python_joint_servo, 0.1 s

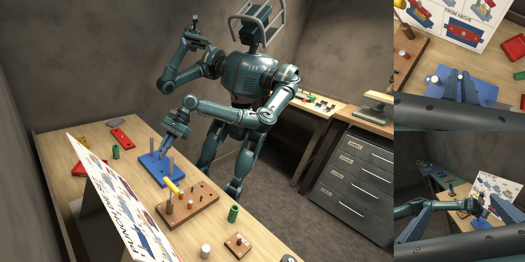R joints 63 18 1 142 70 -107 -160, 356 -111 459, 66 72 -21, 75 -65 14, 110. L joints 72 6 -70 68 -147 76 57, 658 -2 130, 65 -2 -76, -3 -100 0, 9. Torso joints 427. Base. Camera 1111 440 594, -72 -48 -50, -60 79 11
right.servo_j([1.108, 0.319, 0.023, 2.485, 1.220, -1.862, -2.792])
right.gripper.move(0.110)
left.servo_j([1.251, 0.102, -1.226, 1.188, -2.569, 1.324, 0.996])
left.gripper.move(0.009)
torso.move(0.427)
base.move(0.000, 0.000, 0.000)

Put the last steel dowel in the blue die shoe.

left.servo_j([1.210, 0.103, -1.262, 1.162, -2.592, 1.258, 1.020])
left.gripper.move(0.000)
